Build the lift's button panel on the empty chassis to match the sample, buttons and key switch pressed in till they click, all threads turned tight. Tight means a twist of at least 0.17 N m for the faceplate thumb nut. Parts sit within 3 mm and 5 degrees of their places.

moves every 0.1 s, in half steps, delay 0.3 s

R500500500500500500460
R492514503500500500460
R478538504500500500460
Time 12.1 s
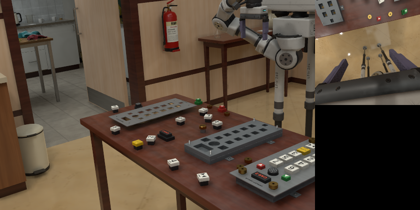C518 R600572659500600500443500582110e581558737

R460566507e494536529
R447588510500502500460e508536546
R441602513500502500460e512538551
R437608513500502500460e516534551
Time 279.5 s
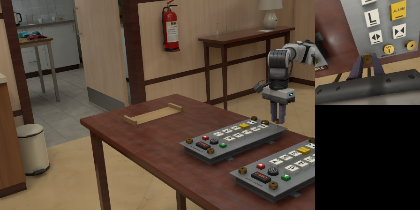C518 R603638585500600501447499584023e653591660

R500510502
R500512500
R500514500
R500510500
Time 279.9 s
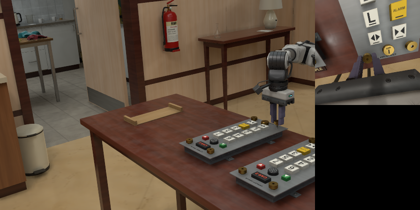C518 R603640585500600500447500585023e653592661

hold
hold
R500502500500548500500
R500502498500598500500e508466499
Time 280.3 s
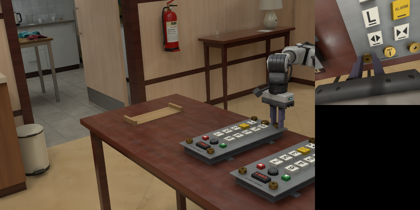C518 R603642585500600500447500585023e653593661

R500502498500616500500
R500502498500616500500
R500502498500616500500
R500502498500618500500
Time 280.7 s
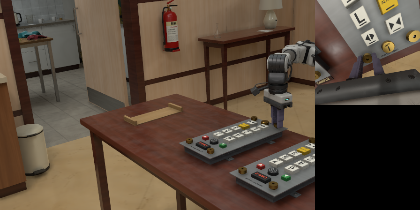C518 R603642585500600500479500598023e654590661

R500502498500618500500
R500502498500616500500
R500502498500616500500
R500502498500618500500
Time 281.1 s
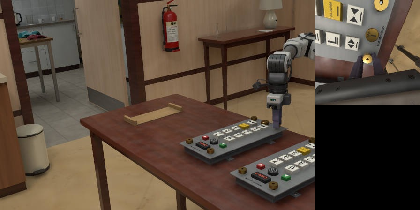C518 R603642585500600500561500579023e656582660

R500502498502618500500e500484496
R500502498502616500500e496496498
R498502498500616500500
R498502498500618500500e498502500
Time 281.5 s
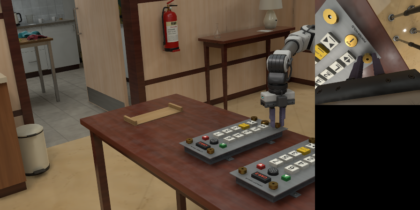C518 R603642585500600500600500504023e658574658

R498502498500618500500
R498502498500616500500e498512504
R498502498500616502500e500506502
R498502500500618500500e500508504
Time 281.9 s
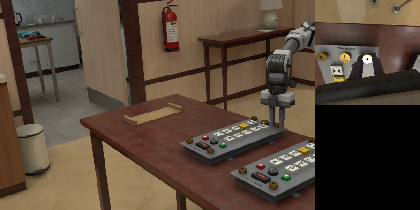C518 R603642585500600500575500434023e657573657

R500502500500618500500e500504502
R500502500500616500500e502498500
R500502500500616500500e500504500
R500502500502618500500e500494498
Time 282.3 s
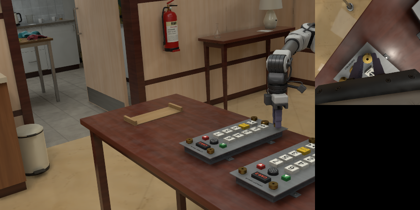C518 R603642585500600500487500401023e657573658

R500502500502618500500e498502500
R500502500502610500500e498504502
R500502500500568500500
R500502500500524500500
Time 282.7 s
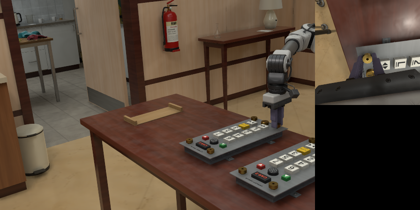C518 R603642586500600500416500447023e658573658

hold
hold
R500502500500500500510
R500502500500500500508
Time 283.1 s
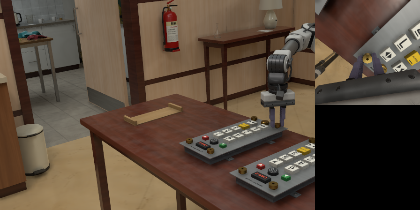C518 R603643586500600500400500496023e658573658

hold
hold
hold
hold
R500500500500492500500
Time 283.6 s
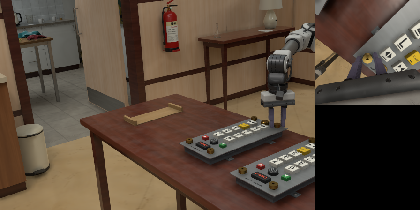C518 R603643586500600500400500497034e658573658

R500500498500450500500
R500498498500408500500
R500498500500388500500
R498500500500384500500
